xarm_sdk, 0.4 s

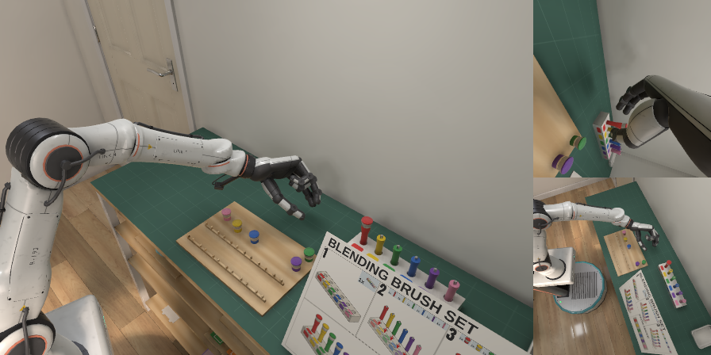R 772 67 132, 29 -74 -61, 93 37 0, 46, tips 21 33 177, 33 100 178, 9 100 178, -14 57 94, -31 55 85. Camera 307 -573 856, 37 69 -62, 86 -50 -4
arm.set_servo_cartesian([771.9, 66.9, 132.4, 179.9, 52.4, 111.6])
arm.set_gripper_position(287)
arm.move_thumb(20.7, 32.8, 177.1)
arm.move_index(33.4, 100.2, 178.3)
arm.move_middle(9.0, 100.1, 177.8)
arm.move_ring(-13.8, 56.9, 93.7)
arm.move_little(-30.5, 55.3, 84.9)

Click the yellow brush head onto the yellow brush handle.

arm.set_servo_cartesian([704.1, 131.3, 116.6, 180.9, 51.4, 114.7])
arm.set_gripper_position(286)
arm.move_thumb(20.9, 32.6, 177.1)
arm.move_index(33.2, 99.6, 178.2)
arm.move_middle(9.0, 100.6, 177.8)
arm.move_ring(-13.9, 56.9, 93.1)
arm.move_little(-30.3, 55.3, 85.0)
